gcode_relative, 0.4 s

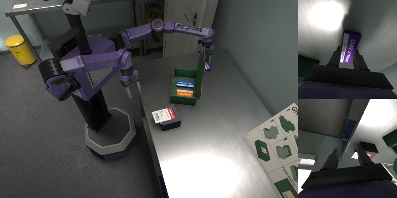R 402 -32 1052, 38 -20 -90, 31 95 -8, 57. L 611 552 920, 24 -25 -94, 73 68 0, 39. Base. Camera 852 -555 1891, -34 50 -80, 85 53 -2

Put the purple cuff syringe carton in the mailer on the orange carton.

T2 G91 G1 X-2.3 Y-2.0 Z56.0 A0.0 B0.1 C0.5 S36.6
